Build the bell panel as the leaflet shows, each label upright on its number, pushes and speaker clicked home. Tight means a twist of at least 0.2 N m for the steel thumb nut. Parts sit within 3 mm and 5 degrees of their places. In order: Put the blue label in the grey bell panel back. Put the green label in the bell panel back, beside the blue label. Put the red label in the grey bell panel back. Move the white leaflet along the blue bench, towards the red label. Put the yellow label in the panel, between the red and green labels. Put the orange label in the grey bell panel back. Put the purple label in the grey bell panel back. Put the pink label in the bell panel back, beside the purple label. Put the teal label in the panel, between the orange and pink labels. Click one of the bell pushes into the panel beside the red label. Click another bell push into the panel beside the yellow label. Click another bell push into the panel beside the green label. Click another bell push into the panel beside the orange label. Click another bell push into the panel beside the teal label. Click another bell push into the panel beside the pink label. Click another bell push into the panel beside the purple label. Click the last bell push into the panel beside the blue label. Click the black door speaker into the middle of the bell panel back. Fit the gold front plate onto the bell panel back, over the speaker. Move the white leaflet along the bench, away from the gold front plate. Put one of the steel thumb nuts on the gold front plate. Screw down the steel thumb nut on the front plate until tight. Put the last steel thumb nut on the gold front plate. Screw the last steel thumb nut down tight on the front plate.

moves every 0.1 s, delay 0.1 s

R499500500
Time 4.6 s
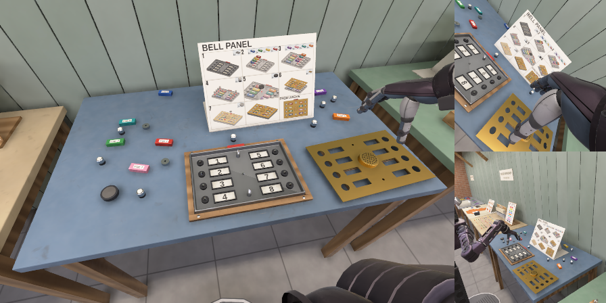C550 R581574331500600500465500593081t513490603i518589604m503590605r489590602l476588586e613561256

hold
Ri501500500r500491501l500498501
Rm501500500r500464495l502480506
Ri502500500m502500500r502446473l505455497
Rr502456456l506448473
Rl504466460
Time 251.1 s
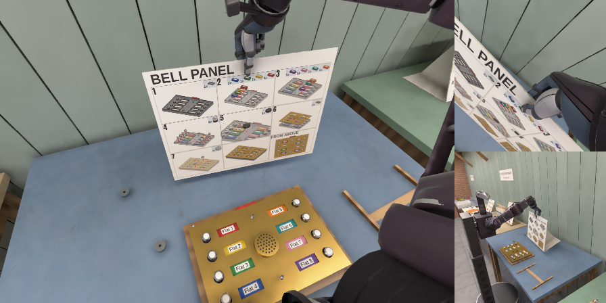C550 R514558358505599487466514593000t514533604i520544605m506543605r492535548l482534543e577517304

R534500516e515511495
R528508513500499500500
R520519509
R511528504
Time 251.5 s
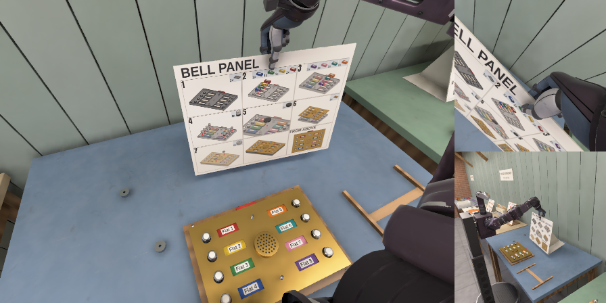C550 R528559364504599487465514592000t514533604i520544605m506543605r491535547l482535543e583522302

R504530502
R498525505
R493518513
R488514526
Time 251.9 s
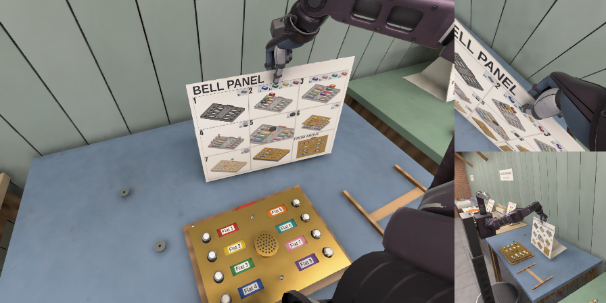C550 R531570366505599486464514592000t514533604i520544605m506543605r491535547l482535543e585527303

R484514536
R482516539
R483517536
R489512523
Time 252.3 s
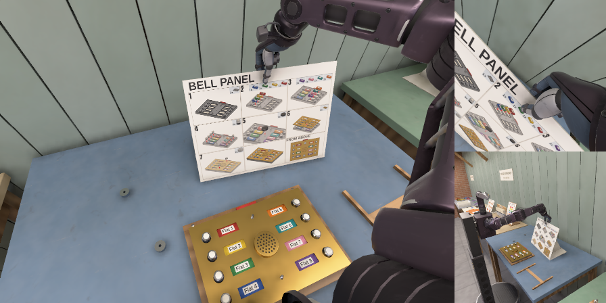C550 R526576378505599486464515592000t514533604i520545605m506543605r491535547l482535543e575528311

R495505510t500521490r500501499
hold
hold
hold
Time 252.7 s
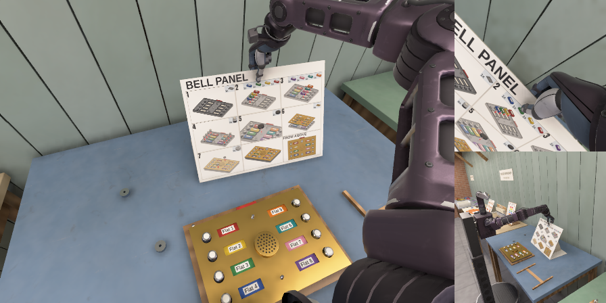C550 R523579385505599486464515592000t513534604i520545605m506543605r491536547l482535543e569530315

hold
R499499500t500513495i499494498m499494497
Rt500502499i500499499m500499499
R499498500t500498500i500502500m500502500
R499498500501499500500t500497500i500504500m500504500
R499497500t500493500i500508500m501510500r500499501l500499501
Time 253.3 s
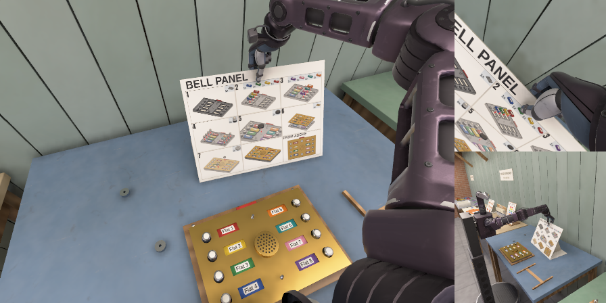C550 R523579385505599486464514592001t514532604i520546605m507544606r491536547l482535543e569530315

R499497500t499479499i500519499m500521499l500500502
R498492502t499479500i500519500m499521500r500498505l500499503
R497486506t499486500m498514500r500499503l501498504
R496477510r500499506l501498504
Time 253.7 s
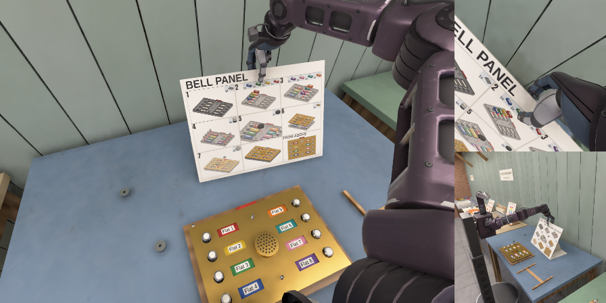C550 R523578386505599487464514592034t513515604i520562605m507563605r491535549l482535545e569530315

R496473513
R496479509r500500504l500499502
Rl500500501
Rl500500501
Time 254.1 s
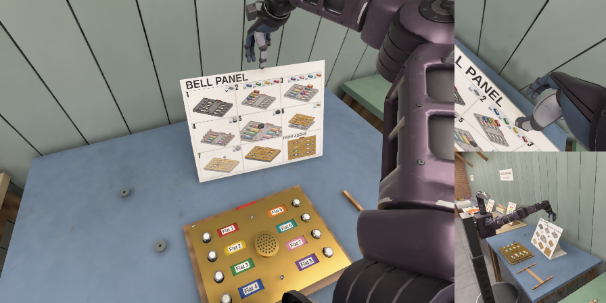C550 R522569390505599487463514592045t512510604i520568605m505568605r491534554l482533549e563528317

hold
hold
R495488479501497500500t500503500i500499500m500498500
R488478459502493500500t501511499i500495500m500495499r500500499l500500499
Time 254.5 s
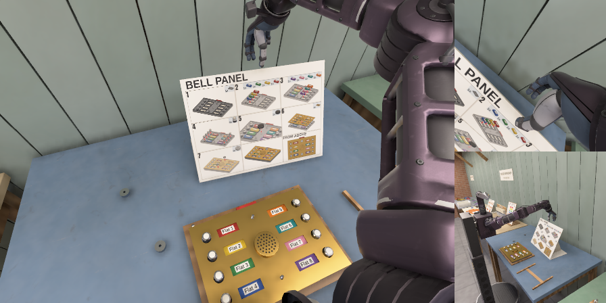C550 R522569390505599487463514592045t512510605i520568605m505568605r491534555l482533550e564527316

R476475448503491501500t500504500i500498500m500498500r500499500l501500500
R464481451502491501500t501512498i499493499m500494498r500500498l501500499e510485489
R451490460501491501500t500497500i500499500m500500501r500500501l500500501e494486496
R443497467501491501500l500500501e484487501
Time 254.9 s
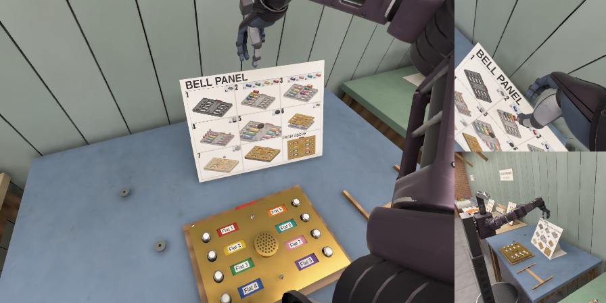C550 R514562375505599491455510589034t513518604i520564605m505564605r492534555l482533549e570523312

R441503472501491502500m500502501r500500501e477492506
R441507475501492502500i500501500e471493508
R441511478501492502500i500501500
R440514480502493501500
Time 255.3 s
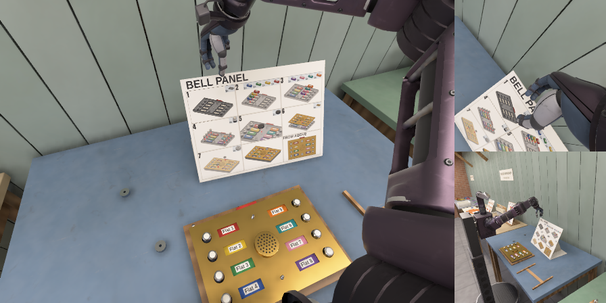C550 R493562364505600493445508583037t513514604i520564605m505564606r492534556l482533550e562519313

R440516481502493501500
R441519482502493501500e458502509
R442522483501493502500e456504507
R444525484501494502500
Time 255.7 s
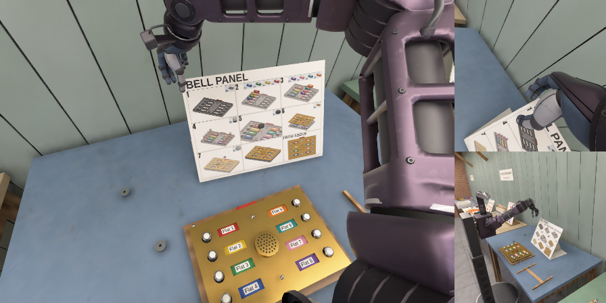C550 R470568357504600496437506578038t513514604i520564605m505564605r492534556l482533550e546519317

R446529484501495502500
R447531484502495501500
R449534483502495501500
R452537482502495501500e457520499
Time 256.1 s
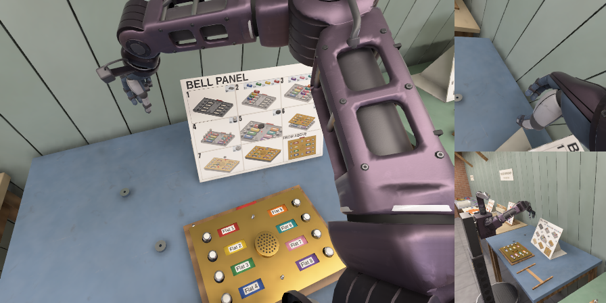C550 R450579352503600497431504573038t513514604i520564605m505564605r492534556l482533550e529523319

R456542480501496502500e460521497
R462545480501496502500
R469549478501496501500
R475552477501496501500e476537499
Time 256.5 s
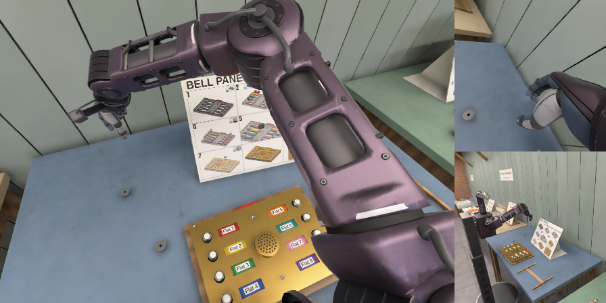C550 R433595345502600498427502568038t513514604i520564605m505564605r492534556l482533550e513531319

R484555474501497501500e483538500
R493556473501498501500e490539501
R503556472501498501500e499541503
R509552473501498501500
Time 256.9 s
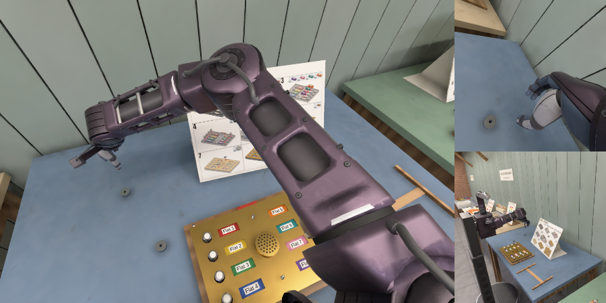C550 R425615336501600499424501565038t513514604i520564605m505564605r492534556l482533550e506545318

R508534482
R504515491
hold
hold
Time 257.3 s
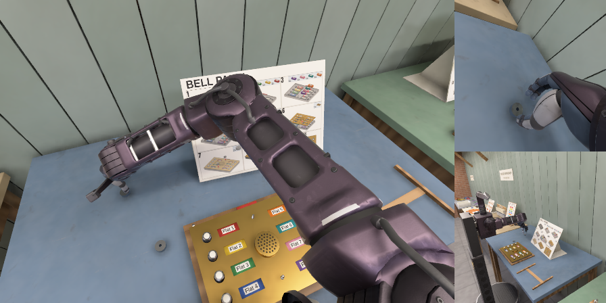C550 R428629329500600500423500564038t513514604i520564605m505564605r492534556l482533550e507555319

hold
hold
hold
R500499500
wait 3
R500508498
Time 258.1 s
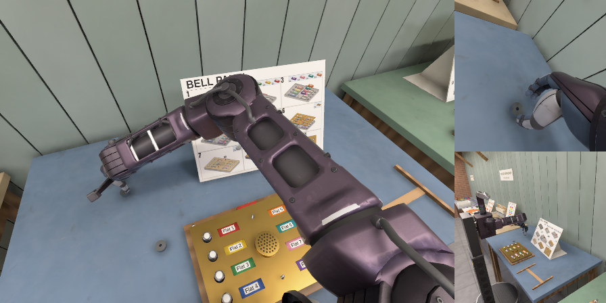C550 R428629329500600500423500564038t513514604i520564605m505564605r492534556l482533550e507555319

R500516498t500505500i500495500m500495500
R500522498
R500519499i500495500m500495500
R500512499t500504500i500495500m500495500
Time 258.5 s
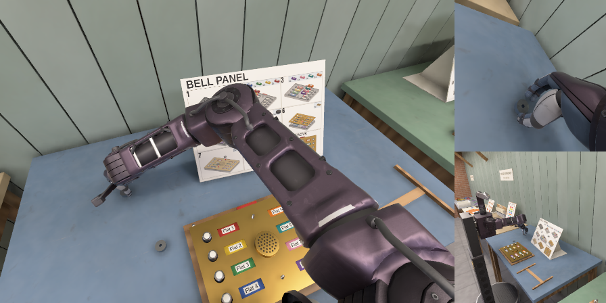C550 R428635329500600500423500564030t513518604i520560605m505560605r492534556l482533550e506559319

R500505498i500495500m500495500
Rt500503500i500495500m500495500
Rt500504500i500495500m500495500
Rt500499500i500500499m500495500
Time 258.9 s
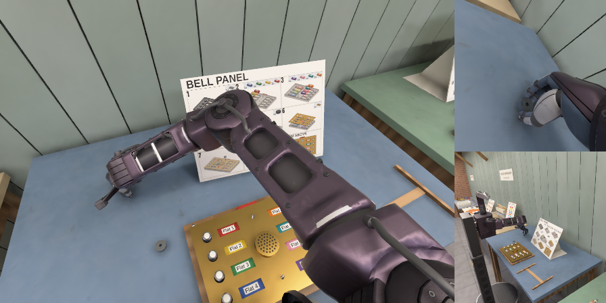C550 R428637329500600500423500564022t513520604i520556606m505555606r492534556l482533550e506562318

Rt500501500i500498500m500499500
Rt500507499i499496499m500498499r500500499l500500499
Rt501513497i499493499m500496498r500500497l501500498
Rt501511497i499494498m500496498
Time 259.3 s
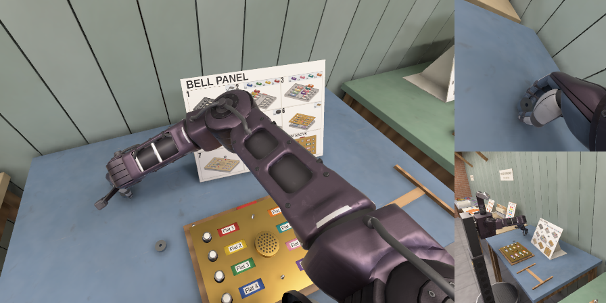C550 R428637329500600500423500564020t513521605i520554606m505553606r492534555l482533550e506562318

Rt501511497i499493498m500495498l501500498
Rr500500498l501500498
R499492499t501511497r500500498
R499478499i499492498r500500498l500500498
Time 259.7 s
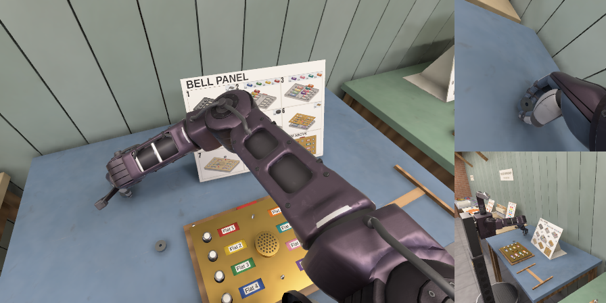C550 R428637329500600500423500564019t513522604i520554605m505552605r492534552l483533547e506562318

R500466499t501512497r500500498l500500498
R500463499m500495498r500500498
R500471499r500500498l500501498e502477502
R500484499t501513497r500501498
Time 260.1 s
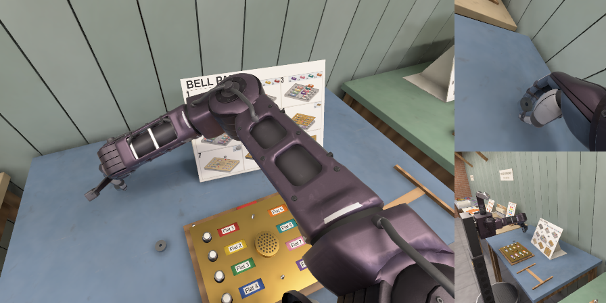C550 R428625329500600500423500564019t513522604i520554606m505552605r492533550l482533545e508555320

hold
Rr500501499l500501499
Ri499491498m499494498r500501499
Rt502514497
